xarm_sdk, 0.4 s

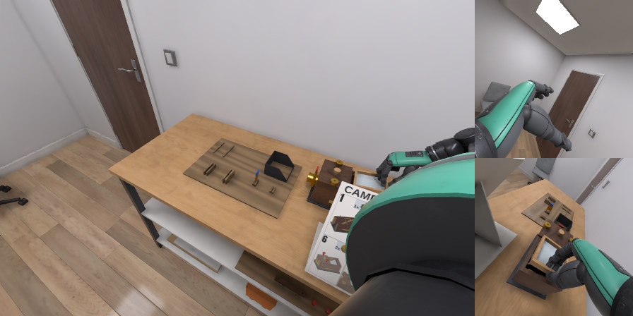R 216 -699 163, 0 10 -99, 87 49 5, 3, tips 16 37 125, 24 54 126, 7 55 125, -10 43 56, -22 41 51. L 380 459 682, 69 -71 -15, -69 -58 -44, 96, tips 15 12 123, 21 -106 124, 4 -106 125, -13 -107 122, -28 -104 102. Base. Head -30 41. Camera 76 -42 665, 65 -37 -66, -50 -87 0
right.set_servo_cartesian([216.5, -698.8, 162.7, 177.3, -5.1, 119.7])
right.set_gripper_position(23)
right.move_thumb(15.7, 36.9, 124.7)
right.move_index(24.2, 54.2, 125.8)
right.move_middle(6.8, 54.9, 125.4)
right.move_ring(-10.0, 43.2, 55.9)
right.move_little(-21.6, 41.3, 50.9)
left.set_servo_cartesian([380.5, 459.2, 681.6, -108.9, -62.6, -118.9])
left.set_gripper_position(850)
left.move_thumb(15.0, 12.0, 123.1)
left.move_index(21.1, -105.6, 124.2)
left.move_middle(4.0, -106.2, 125.3)
left.move_ring(-12.6, -106.9, 121.5)
left.move_little(-28.1, -104.4, 102.2)
base.move(0.0, 0.0, 0.0)
head.move(-29.8, 41.1)

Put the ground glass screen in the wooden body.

right.set_servo_cartesian([216.1, -697.0, 154.5, 176.4, -5.1, 119.3])
right.set_gripper_position(0)
right.move_thumb(19.0, 51.0, 120.5)
right.move_index(22.2, 47.2, 123.9)
right.move_middle(5.9, 47.3, 121.5)
right.move_ring(-10.3, 42.7, 55.9)
right.move_little(-21.2, 41.3, 50.8)
left.set_servo_cartesian([380.7, 459.3, 681.6, -108.9, -62.6, -118.9])
head.move(-29.6, 41.0)
